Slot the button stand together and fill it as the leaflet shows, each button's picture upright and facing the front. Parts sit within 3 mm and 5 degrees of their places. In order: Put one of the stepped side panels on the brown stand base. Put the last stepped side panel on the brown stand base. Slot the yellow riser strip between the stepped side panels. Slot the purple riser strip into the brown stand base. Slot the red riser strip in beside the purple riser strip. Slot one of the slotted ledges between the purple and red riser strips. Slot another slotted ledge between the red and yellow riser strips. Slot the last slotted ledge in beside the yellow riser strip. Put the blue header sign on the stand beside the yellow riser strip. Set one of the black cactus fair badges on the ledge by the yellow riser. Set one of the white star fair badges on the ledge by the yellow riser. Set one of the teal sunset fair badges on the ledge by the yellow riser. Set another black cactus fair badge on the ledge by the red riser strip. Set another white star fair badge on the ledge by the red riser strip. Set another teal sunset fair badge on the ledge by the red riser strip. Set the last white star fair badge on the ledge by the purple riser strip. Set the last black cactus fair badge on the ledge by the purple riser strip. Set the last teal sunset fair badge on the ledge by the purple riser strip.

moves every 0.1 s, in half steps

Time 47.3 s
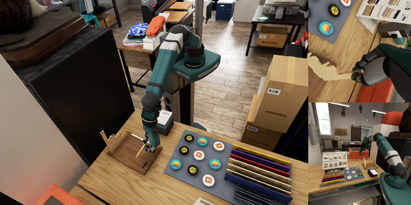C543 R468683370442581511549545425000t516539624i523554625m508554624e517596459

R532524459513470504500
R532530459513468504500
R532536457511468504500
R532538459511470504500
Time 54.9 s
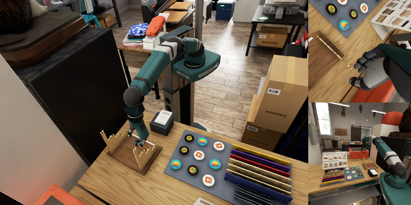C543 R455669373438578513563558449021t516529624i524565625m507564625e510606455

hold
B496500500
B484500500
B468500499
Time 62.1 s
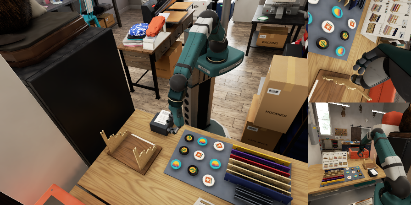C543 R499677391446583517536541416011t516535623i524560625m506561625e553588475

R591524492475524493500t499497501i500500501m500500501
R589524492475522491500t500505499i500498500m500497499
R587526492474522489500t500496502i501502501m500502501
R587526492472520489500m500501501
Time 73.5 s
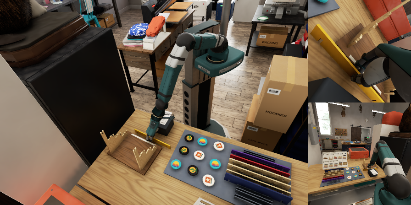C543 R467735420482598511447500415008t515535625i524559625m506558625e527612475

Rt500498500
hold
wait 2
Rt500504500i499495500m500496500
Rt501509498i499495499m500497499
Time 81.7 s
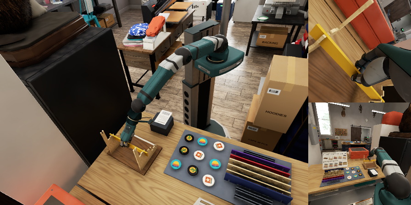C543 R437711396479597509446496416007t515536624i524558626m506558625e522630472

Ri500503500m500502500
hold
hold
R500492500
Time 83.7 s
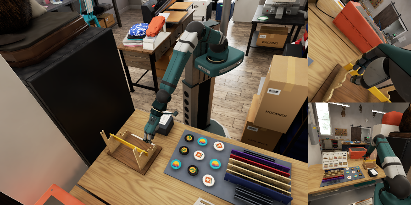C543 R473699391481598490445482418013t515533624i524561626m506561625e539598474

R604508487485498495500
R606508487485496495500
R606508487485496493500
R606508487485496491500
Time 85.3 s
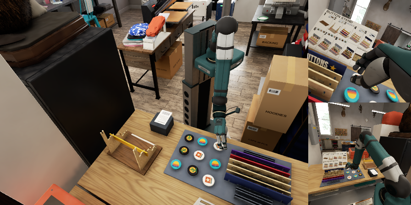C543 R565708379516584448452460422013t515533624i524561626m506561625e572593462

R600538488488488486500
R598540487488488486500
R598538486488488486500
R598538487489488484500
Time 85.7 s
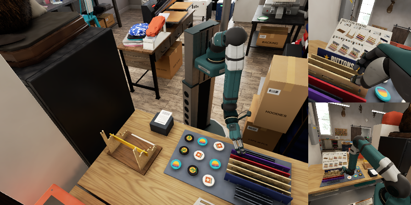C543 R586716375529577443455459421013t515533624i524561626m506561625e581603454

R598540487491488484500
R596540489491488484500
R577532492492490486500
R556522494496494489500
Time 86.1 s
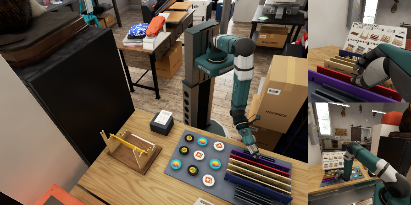C543 R605724373541570442457459420013t515533624i524561626m506561625e590614449

R529510497499496494500
R510502500
hold
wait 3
R500500498
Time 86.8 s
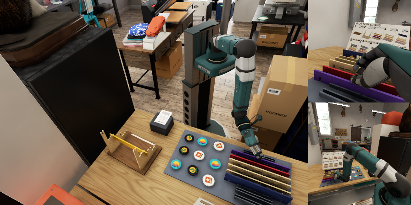C543 R607724373543569442457459419013t515533624i524561626m506561625e592616448

hold
hold
R498500500
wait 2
R502512502
R501522506498500500500
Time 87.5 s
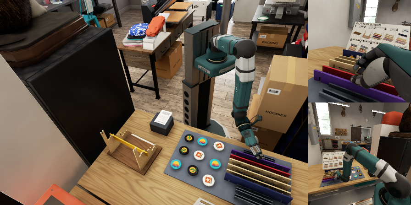C543 R607725373543569442457459419013t515533624i524561626m506561625e592617448

R501526504
R500528502
R500528500
R500524500
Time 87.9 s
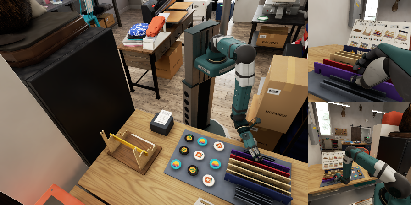C543 R608731373543569441457459420013t515533624i524561626m506561625e593623446

R500516500
hold
hold
hold
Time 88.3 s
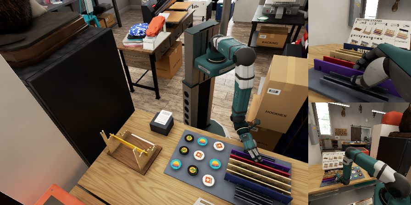C543 R608733373543568441457459420013t515533624i524561626m506561625e593625445

Rt500503499i500498499m500499499
Rt501514496i499493498m500494498
Rt500504499i500498499m500499499
Rt501513496i499494498m499495498
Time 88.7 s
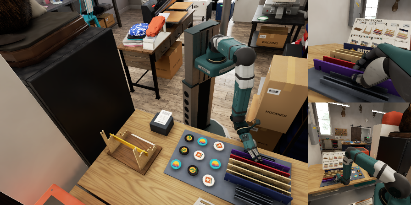C543 R608733373543569442457459420005t515538623i524558625m506557624e593625445

Rt503522490i498489496m499491496
Rt504528486i497486494m499488494
R498494498
R496486497t503526488i498487495m500491496
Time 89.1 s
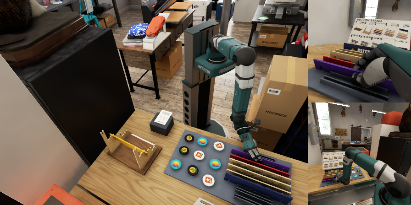C543 R608733373543569442457459420000t516540622i523556624m506555622e593624446

R498480500t503524488i498487495
R500478500t502518493i498490497m500494498
R487472514502502502500t501514494i498492497m499495497
R465456536503504505500t500511496i499494498m499496498
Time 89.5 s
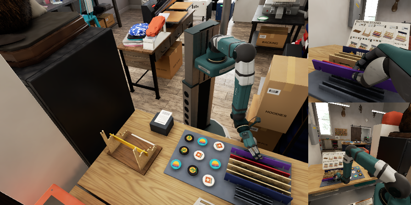C543 R606728374542569441457459420001t516540623i523556625m507555623e592619447

R442450552505508507500t501511496
R427460552508510510500t501510497i499495498m500497499
R420468548512512512500t501512496i499494498m500496499
R418470548514512513500t501514495m500495498
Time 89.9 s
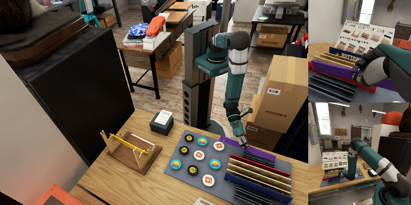C543 R591719385533575443454460421002t515539623i524556625m506556624e584605453

R418470550514512513500t501514494m499494497
R416470550514512511500t501515495i498492498m499492497
R414470549516514511500t501514495m499493497
R414470549516514511500t501513495
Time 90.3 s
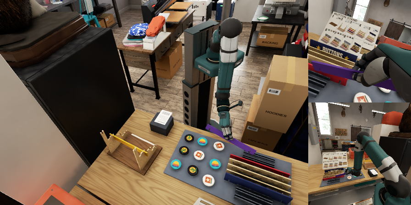C543 R573712397521583449449465421001t515540624i524556625m506555624e575593462

R414472549517514509500t501512496i499494498m500495498
R414472549517514509500t501510496i499495498m500496498
R412472545517514509500t501508497i499496498
R409476542517514507500t501507498i499497499m500497499
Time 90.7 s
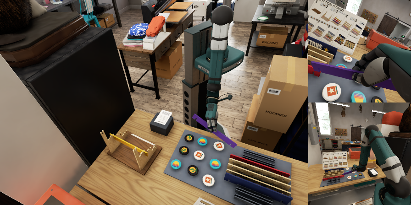C543 R554707407511590458443471423002t515539624i523556625m506556624e568583473

R404482537517516507500t501506498i500498499
R401490531517514505500t501508498i500497499
R398496526517514505500t501507498
R394500521517514505500
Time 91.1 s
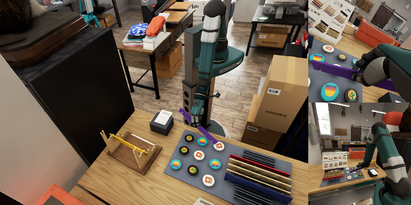C543 R533704414503595468436478426002t515539624i524556625m506556624e561579481

R395502519518512503500
R394504521518512501500
R394502521518510501500t500506498
R394502521516510501500
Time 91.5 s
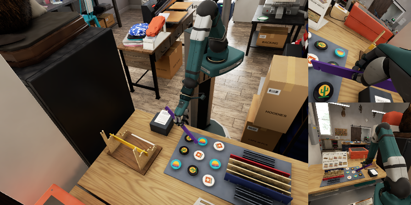C543 R511705419500598482430487430002t515539624i524556625m506556624e553580485

R394502521516508501500i499497499
R394502521516508499500t501505498
R397504520514506499500
R397510516514506499500
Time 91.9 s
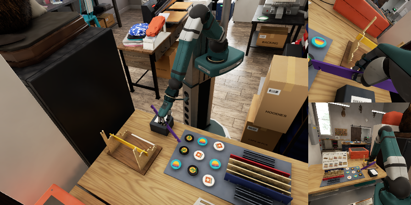C543 R489706423500600494426496433003t515538624i524556625m506555624e544584486

R416518505511504498500t501507498
R445528490t501509497i500496499m500496498
R470532486t501510497
R489528494i499496499
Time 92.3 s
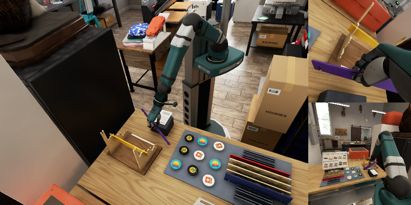C543 R476712422501600499424500434002t515539624i524556625m506555624e537592483

R494524501502498502500t500507498i499497499
R489520506503494505500t500504499i499498499m499497499
R484520507505492507500m499498499
R484520507505492507500t500504499i500499500
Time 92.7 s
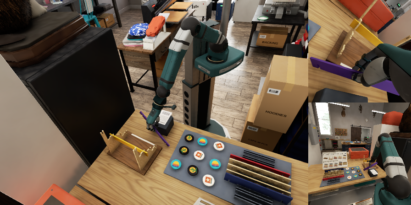C543 R473717423499600501427500432003t515538624i524556625m506556624e534596482

R484520507505492507500m500498499
R483520505507490507500
R483520503507490507500t500503499
R483522503505492507500m500498499
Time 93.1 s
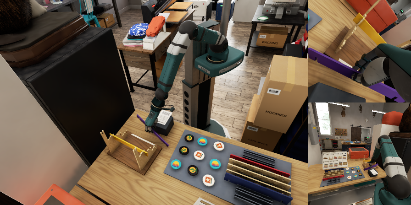C543 R469721424493600505432499426003t515538624i524556626m506556624e531600481

R483522503505492507500t500502499i500499499m500499499
R486524501507490507500
R486524497505490507500
R486524497505490507500t501505499m500497499
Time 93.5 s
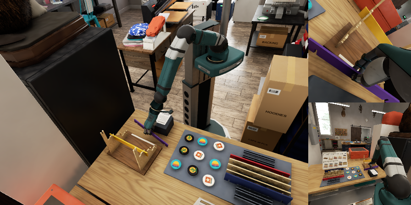C543 R466727424488599509438499422004t515538624i524556625m506556624e528605479

R488524498505490507500t501508498i499497500m500496499
R489526496505490507500t501509497i499497499m500495498
R491522494505492507500t501508498
R493518495503494505500t500506499
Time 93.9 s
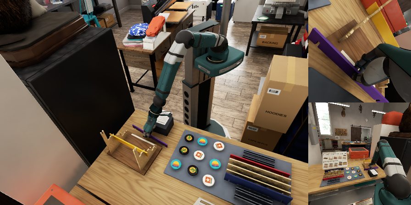C543 R463732423482598511444499417002t516539624i524556625m507556625e526610478

R494514497503494505500t500504499i500498500m499496498
R496514497501494504500
R496510497502496502500t500503499i500499500m500498499
hold
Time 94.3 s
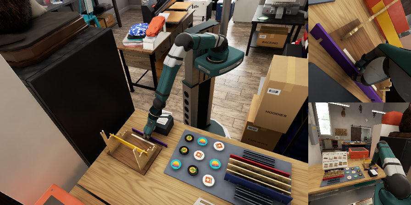C543 R462735423479597512447500415003t515538624i524556626m506556624e525613477

Rt500503499
Rt500502500m500499500
hold
Rt500501499m499500500
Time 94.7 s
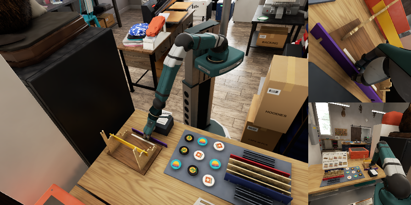C543 R462735423479597513447500415004t515537625i524556625m506556625e525613477

Ri499500500
Rt500501499
Rt500502500
Rt501505499i500498499m501498499
Rt501507498
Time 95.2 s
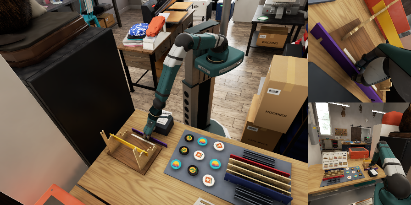C543 R462735423479597513447500415003t515538624i523556625m506556625e525613477

Rt500506498
Rt500503499
Rt500501500i500499500m499499500
Rt500498500i500501500m499501500
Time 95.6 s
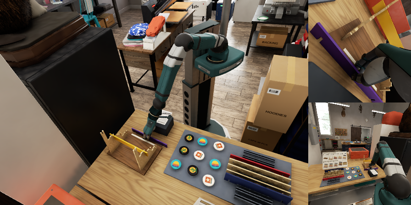C543 R462735423479597513447500415004t515538624i524557625m506556625e525613477

Rt500496500i500503500m500503500
Rm500503500
hold
hold
Rt500499500i500501500m500501500
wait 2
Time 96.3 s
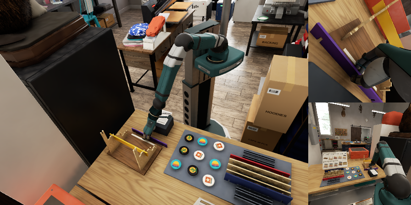C543 R462735423479597513447500415011t515534624i524560625m506560625e525613477

hold
Rt500504500i500496500m500496500
hold
Rt500501500i500499500m500501500
Rt501508498i499496499m500498499
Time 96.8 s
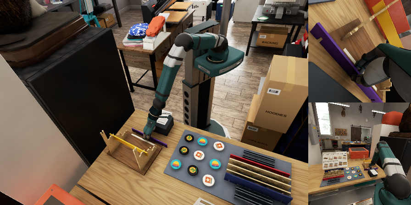C543 R462735423479597513447500415006t515536624i524557625m506558625e525613477

Rt501515495i498493497m500494497
Rt502521492i498490496m499490496
Ri498490496
R500488500t502517493i499491497
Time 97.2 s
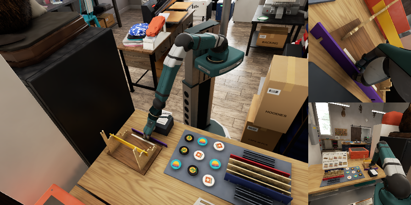C543 R462735423479597513447500415001t515540623i523556625m505556624e525613477

R500470500t502515494i499492497m500493497
R494444499t502514494
R485424493t501513495i498493497m500494497
R467428482500502500500t501511496i498494498m500494498
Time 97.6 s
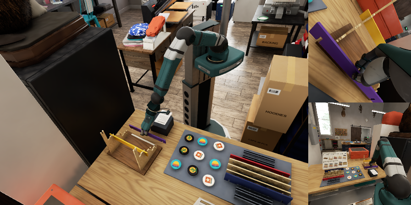C543 R459722422479597512447499415001t515540623i523556625m506556624e528606479

R450450473m500495498
R450484473t501511496i499494498
R461508479500502500500t501510497
R479510490t501509497i499494498
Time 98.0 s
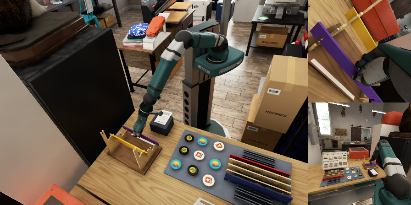C543 R450719416480597513446500416002t515539624i523556625m506556625e526610479

Ri499495498m500496498
R500500500t501509497
Rt500508497i500496498
R500500500500500502500i500496499m499497499
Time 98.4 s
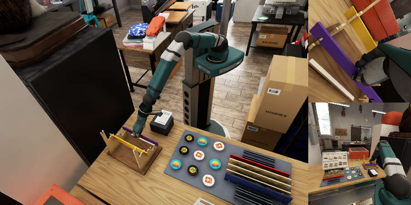C543 R450719416479597513446500416002t515539624i524556625m507556625e525611478

R500502500497498504500t500507498
R500504500497498508500t501508497i499496499m499496498
R502508498497498508500
R502508498497498508500i499495498
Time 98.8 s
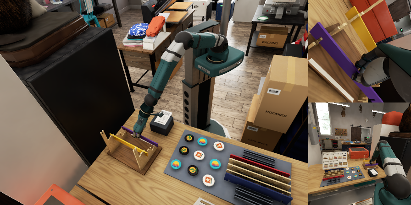C543 R449721416475596510447495415002t516539624i524556625m506556624e525611478

hold
Rt501510497m500495498
hold
Rt501511496
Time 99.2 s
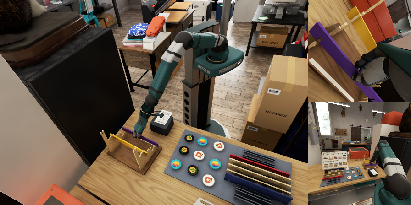C543 R450721416473596509447494415002t516539624i524555625m506556625e525611478

hold
R500500500498502500500t501510497
R500502500t500509497
R500504502
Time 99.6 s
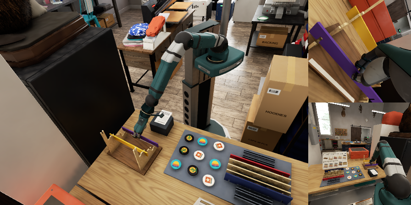C543 R450721416474596509447493416002t515539624i524556625m506556625e525611478

R498506500t501508497m500496498
R500508500i499496499
R500510500
R500512500
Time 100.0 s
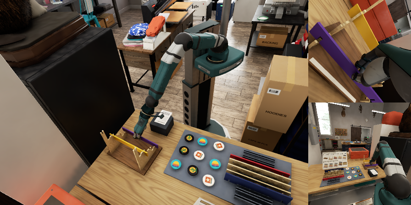C543 R449723416474596509447493416002t516539624i524556625m507556625e525612478

R500512500
R502512500
R502510500
R500508500
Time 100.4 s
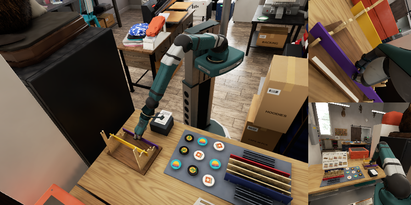C543 R449726416474596509447493416002t516539624i524556625m507556624e524614477

R500506500
R500504502
R500504502
R500506500
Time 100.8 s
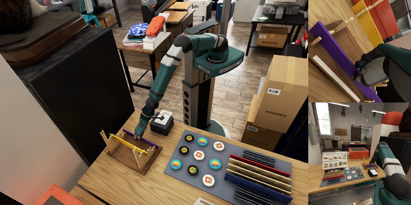C543 R449727416474596509447493416002t516539624i524556625m507556625e524615477

hold
R500502500
hold
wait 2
R500502500
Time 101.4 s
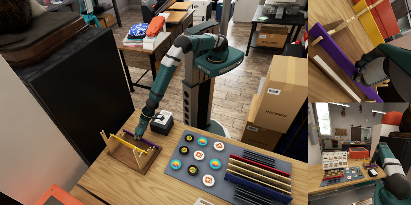C543 R449728416474596509447493416002t516539624i524555625m507556624e524615477

R500506500
R500510500
R500510500
R500510500
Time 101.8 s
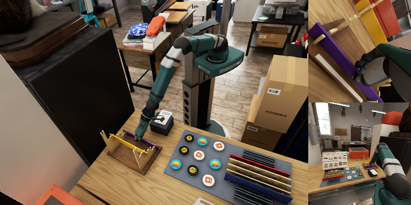C543 R449730416474596509447493416002t516539624i524555625m507556624e523617477

R500510500
R500508500
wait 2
Rt500506498i499497499m499497499
Rt500502500i500499500m500499500
Rt500499500i500501500m500501500
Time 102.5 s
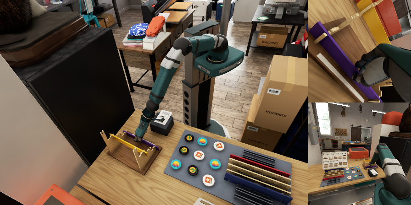C543 R449731416474596509447493416003t515538624i524556626m506556625e523618477

Rt500497500i500503500m500503500
hold
Rm500502500
R500498500t500499500i500502500
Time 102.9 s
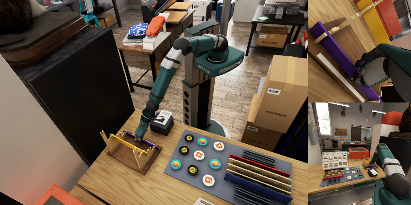C543 R449731416474596509447493416008t515536624i524558625m506559625e523618476

R500486500t500499500m500501500
R500474500t500498500
R500468500i500501500
R500468500
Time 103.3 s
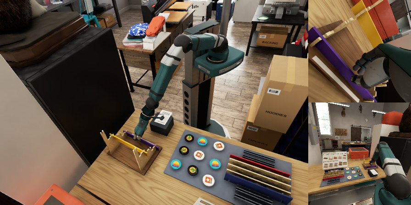C543 R449725416474596509447493416011t515534624i524560625m506560625e524615477

R500482500
hold
hold
R539480489492500501500t500499501m500501501
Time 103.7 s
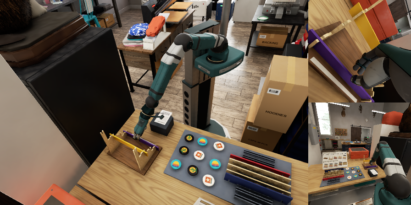C543 R450724416474596508446492416012t515534624i524560625m506560625e524613478

R577458478486500499500
R592448474484500499500
R592452474484500497500
R591458472487498496500
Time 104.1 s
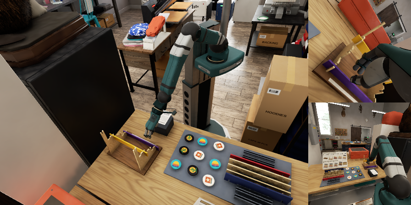C543 R470713410474597496447483417013t515533625i524560625m506561626e534600477

R593462470485496495500
R599472469485496495500
R601484470483496495500
R601494468483494493500
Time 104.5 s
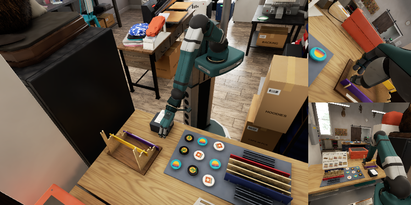C543 R491708403478596483448474418013t515533625i524560625m506561626e544592477

R601498468483494493500
R601500468483494493500
R603500468483492491500
R601502468483492491500
